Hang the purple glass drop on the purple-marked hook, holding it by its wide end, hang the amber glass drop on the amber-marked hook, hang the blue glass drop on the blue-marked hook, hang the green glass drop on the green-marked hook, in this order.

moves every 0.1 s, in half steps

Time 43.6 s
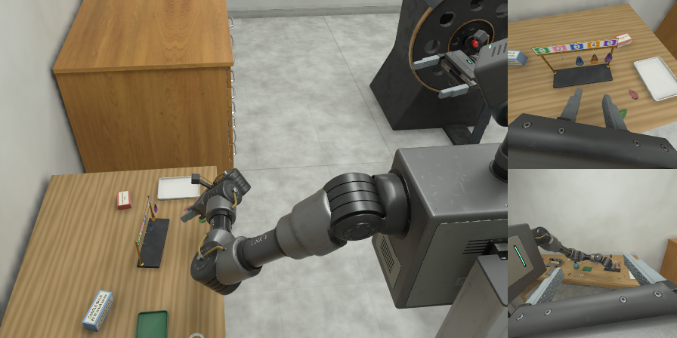C542 R608655502406507466466488593110e707689490 L448769489432573511534517593038e481726407

L521510523486522471500
L518514527486522471500
L514520529487522471500
L513524531487522471500
L513526529488522472500
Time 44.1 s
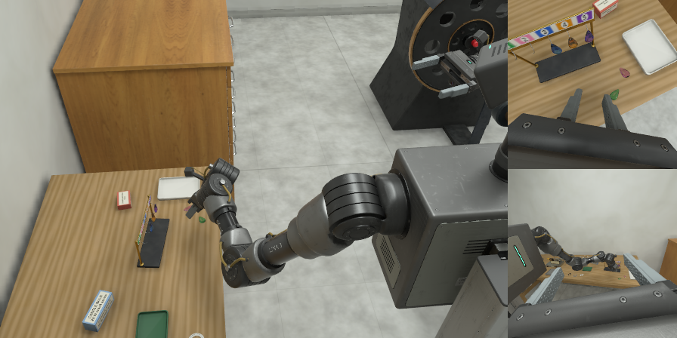C542 R608655502406507466466488593110e707689490 L452773496455588512555516582038e497735418

L513526531488524472500
L513524529489524470500e522486565
L513524529489522470500e514476567
L513524529489522470500
L513524529488522472500
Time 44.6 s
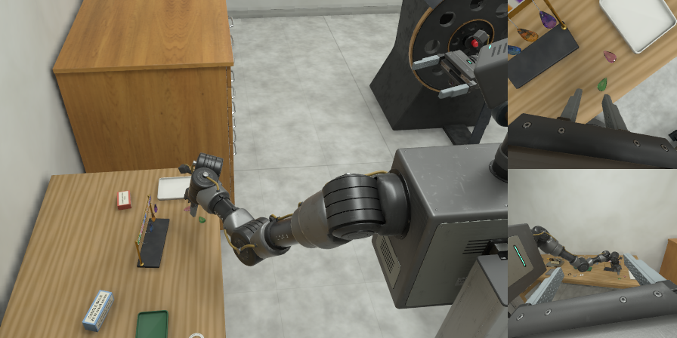C542 R608655502406507466466488593110e707690490 L455780503481598509573507568038e501730434

L511528526490520476500
L510534520492516479500
L505532511496510487500
L502524504
L500514500
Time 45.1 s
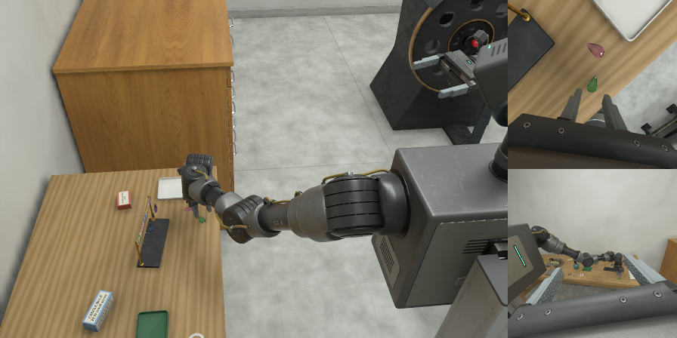C542 R608655502406507466466488593110e707690490 L457787507497600505581500559038e496721442

hold
hold
hold
L500512500500504500500
L498524501500510500500
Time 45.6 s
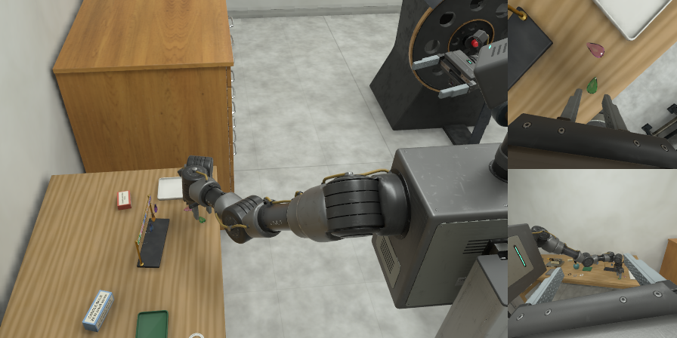C542 R608655502406507466466488593110e707689490 L457789507497600505582500557038e496721442

L496532500500512500500
L496532500501512502500
L500530500
L500524500
L500518500
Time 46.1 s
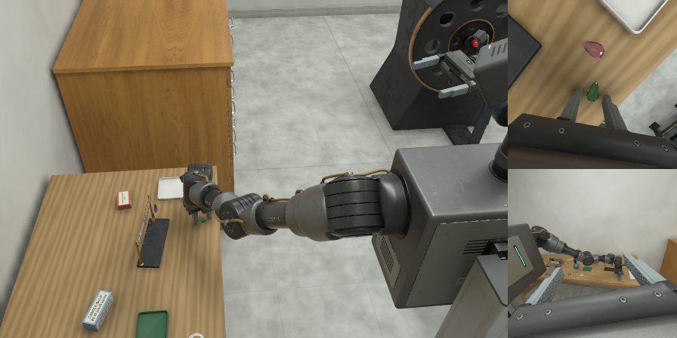C542 R608655502406507466466488593110e707689490 L457797507497600505586500552038e494719443

L500512500
L500508500
hold
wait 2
L500502500500500500495
hold
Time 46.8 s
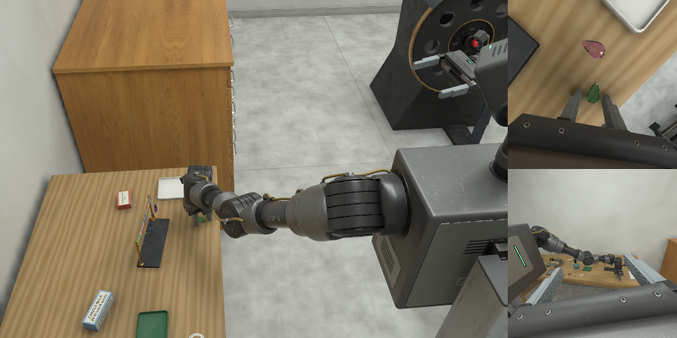C542 R608655502406507466466488593110e707690490 L457798507497600505586500552038e494719443

hold
L500502500500500500495
hold
L499502498500500500495
hold
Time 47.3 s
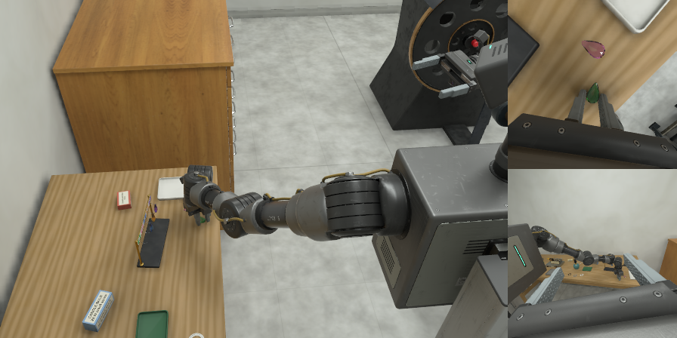C542 R608655502406507466466488593110e707690490 L457798507497600506586500552024e494719443

L500502500500500500495
hold
L500502500500500500495
hold
L500502500500500500495
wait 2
L500486500
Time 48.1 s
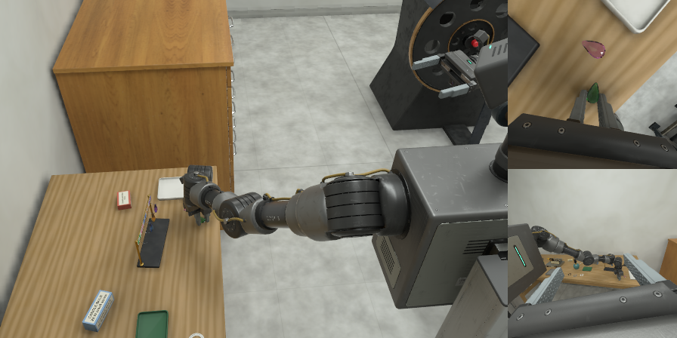C542 R608655502406507466466488593110e707689490 L457798507497600505586500552021e494719443

L501470497
L498452483500492504500e514534470
L499448462503482510500e529554456
L497452441504474516500e541566444
L494458429503468519500e546562441
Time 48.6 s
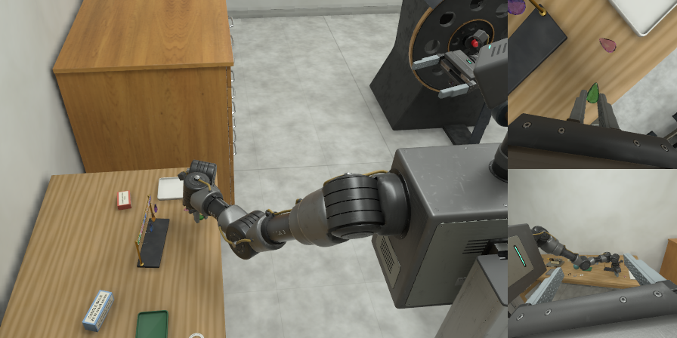C542 R608655502406507466466488593110e707689490 L456787500488599507578505562021e498728435

L492466426504464521500
L490468427504464521500
L488470432505466522500
L483472439507468523500
L478478448509470527500
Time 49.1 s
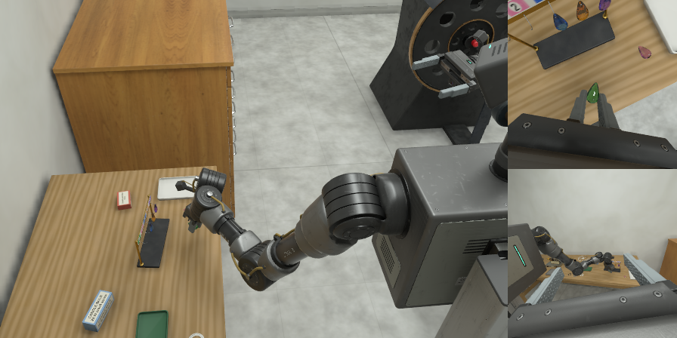C542 R608655502406507466466488593110e707689490 L453779483468595506555514582021e507739420

L472482454512470528500
L469484460513474529500
L465488466515476530500
L463490471515478530500
L462492474517478529500
